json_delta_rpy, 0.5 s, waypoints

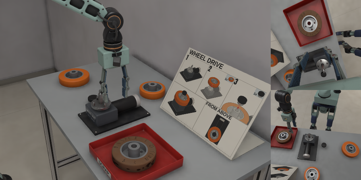R 575 -154 197, 1 -1 -100, -100 -5 -1, 64. Base. Camera 236 -1091 779, 36 79 -49, 91 -41 0

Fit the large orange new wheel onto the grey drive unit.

{"arm": {"position": {"x": -13.9, "y": 201.4, "z": 0.1}, "rotation": {"roll": 0.2, "pitch": 0.2, "yaw": 0.0}}}
